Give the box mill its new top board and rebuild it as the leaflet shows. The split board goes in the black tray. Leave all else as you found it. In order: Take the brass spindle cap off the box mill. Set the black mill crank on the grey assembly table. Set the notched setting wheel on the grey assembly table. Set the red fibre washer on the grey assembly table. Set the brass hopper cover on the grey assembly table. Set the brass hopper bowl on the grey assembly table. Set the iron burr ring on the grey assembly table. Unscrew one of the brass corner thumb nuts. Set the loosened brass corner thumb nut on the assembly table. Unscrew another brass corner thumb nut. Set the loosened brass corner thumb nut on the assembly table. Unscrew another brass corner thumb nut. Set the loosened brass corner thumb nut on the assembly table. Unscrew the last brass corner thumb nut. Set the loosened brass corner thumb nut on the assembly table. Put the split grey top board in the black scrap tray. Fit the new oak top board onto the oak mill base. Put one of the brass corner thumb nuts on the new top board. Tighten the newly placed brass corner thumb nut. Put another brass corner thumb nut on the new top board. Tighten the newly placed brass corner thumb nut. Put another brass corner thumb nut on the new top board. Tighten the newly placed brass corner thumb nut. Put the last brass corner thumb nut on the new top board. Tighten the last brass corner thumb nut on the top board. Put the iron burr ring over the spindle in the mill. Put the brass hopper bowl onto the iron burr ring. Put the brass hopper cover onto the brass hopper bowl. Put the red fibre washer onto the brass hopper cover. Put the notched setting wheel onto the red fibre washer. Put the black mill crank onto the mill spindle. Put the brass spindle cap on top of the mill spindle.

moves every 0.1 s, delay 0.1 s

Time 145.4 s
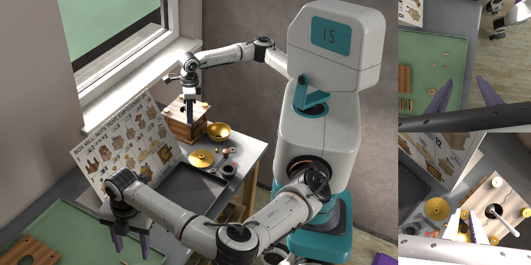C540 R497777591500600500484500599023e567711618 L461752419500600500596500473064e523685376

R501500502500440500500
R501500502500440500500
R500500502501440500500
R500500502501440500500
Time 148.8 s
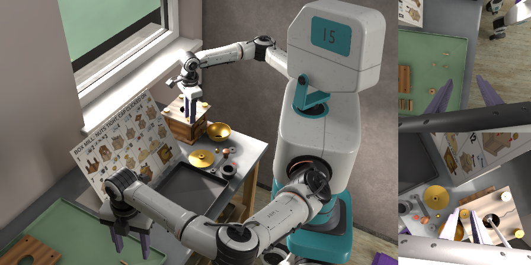C540 R497776592500600500467500594031e567710618 L461752420500600500596500473064e523685377

R500501500500560500500
R500500500500560500500
R500499500500560500500
R500500500500560500500e500499500
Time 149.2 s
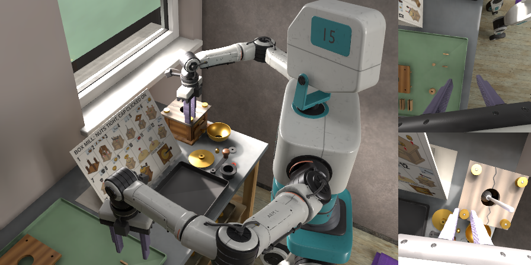C540 R497777592500600500553500585031e568711618 L461752420500600500596500473064e523685377

R500500500500560500500
R500500500500560500500
R500501500500560499500
R500500500500560500500
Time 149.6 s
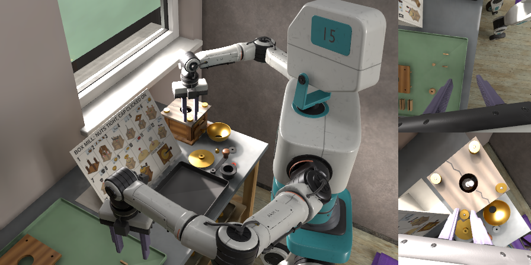C540 R497776592500600500599500511031e568711618 L461752420500600500596500473064e523685377

R500500500500556500469e500499500
R500500500500536500500
hold
hold
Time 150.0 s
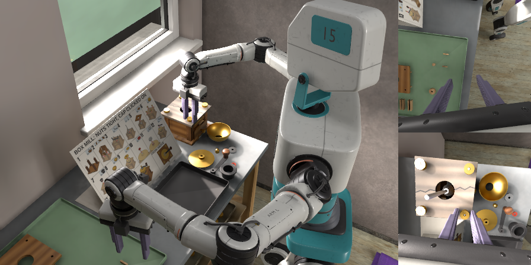C540 R497777592500600500582500443031e567711618 L461752420500600500596500473064e523685376

hold
hold
R500500500500475500500
R500500500500450500500
R500500500500441500500
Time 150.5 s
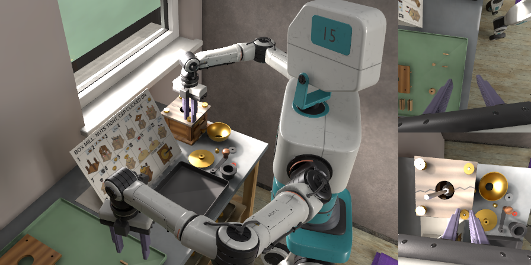C540 R497776592500600500587500451024e567711618 L461752420500600500596500473064e523685376

R500500500500440500500
R500500500500440500500
R500500500500440500500
R500500500500440500500e499496500
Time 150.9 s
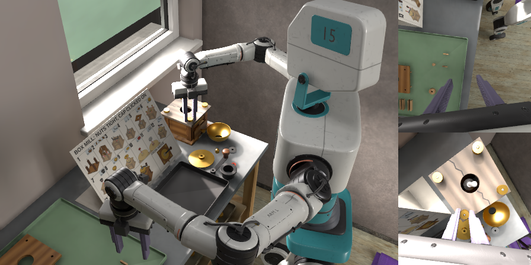C540 R497776592500600500593500537024e567712618 L461752420500600500596500473064e523685376

R501500500500440500500
R501500500500440500500
R501500500500440500500
R501500500500440500500
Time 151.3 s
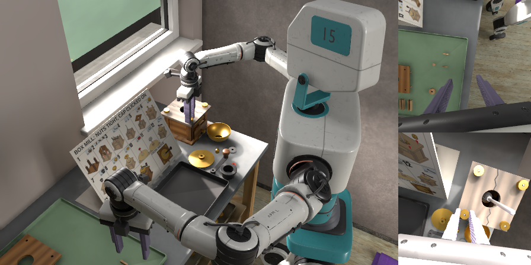C540 R497776592500600500529500596024e567711618 L461752419500600500596500473064e523685376

R501500501500440500500
R501500501500440500500
R501500501500440500500
R501500501500440500500e499496500
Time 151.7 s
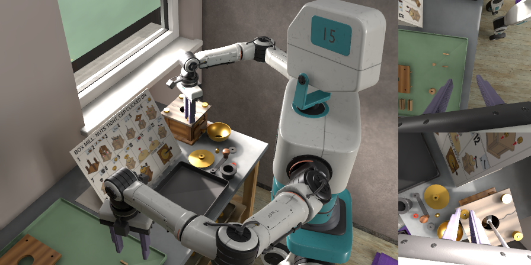C540 R497776592500600500453500588024e567711618 L461752419500600500596500473064e523685376

R501500502500440500500
R501500502500440500500
R501500502501440500500
R500500502501440500500
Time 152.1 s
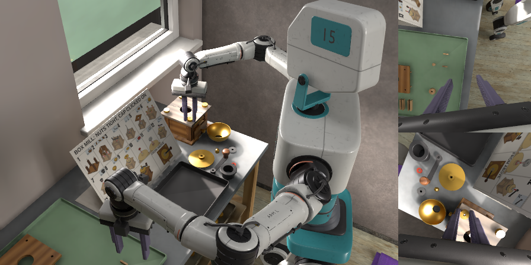C540 R497776591500600499400500506024e567710618 L461752419500600500596500473064e523685377

R500500502501440500500
R500500502500440501500
R500500502500440501500e501495501
R499500502501440501500
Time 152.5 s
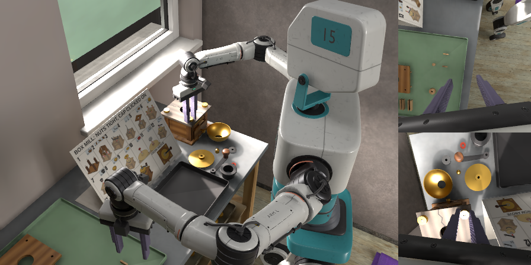C540 R497776591501600500433500426024e567710618 L461752419500600500596500473064e523685377

R499500501501444501510
R499500501500465500507
R499500501500488500500
hold
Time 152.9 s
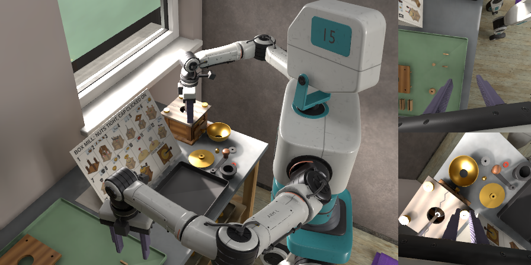C540 R497776592501600500501500400024e567709618 L461752420500600500596500473064e523685377

hold
hold
R500499500500500500500
hold
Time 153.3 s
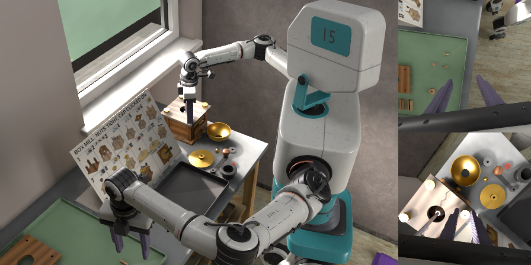C540 R497776592500600500502500400031e567709618 L461752420500600500596500473064e523685377

R500500500
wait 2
R500500499500525500500
R500500499500550500500
R500500500500559500500
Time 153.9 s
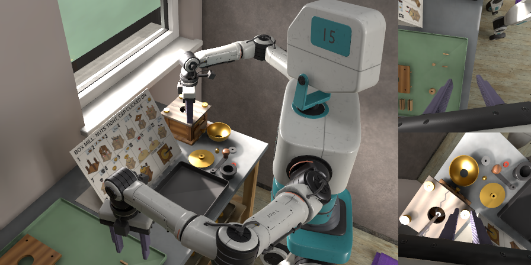C540 R497776592500600500488500401031e567709618 L461752420500600500596500473064e523685377

R500500500500560500500
R500500500500560500500
R500500500500560500500
R500500500500560500500
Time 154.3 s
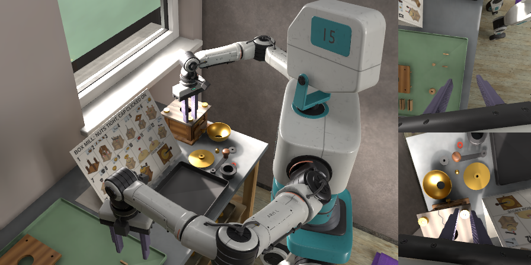C540 R497776592500600500415500447031e567710618 L461752420500600500596500473064e523685377

R500500500500560500500e500499500
R500500500500560500500
R500500500500560500500
R500501500500560500500
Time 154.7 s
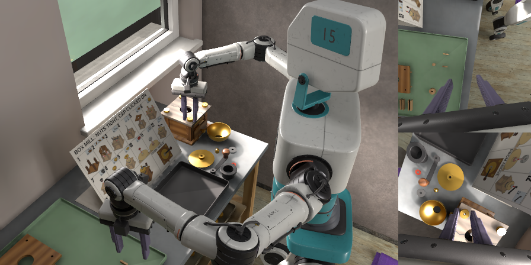C540 R497776592500600500403500522031e567710618 L461752420500600500596500473064e523685377

R500500500500560500500
R500500500500560500500e502498501
R500500500500560500500
R500499500500560500500
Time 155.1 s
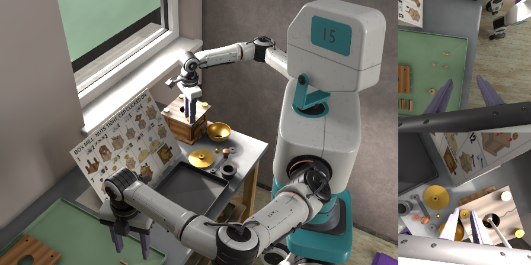C540 R497776592500600500457500590031e567710618 L461752420500600500596500473064e523685376

R500500500500560500500
R500500500500560500500
R500500500500560500500
R500500500500560500500e500499500
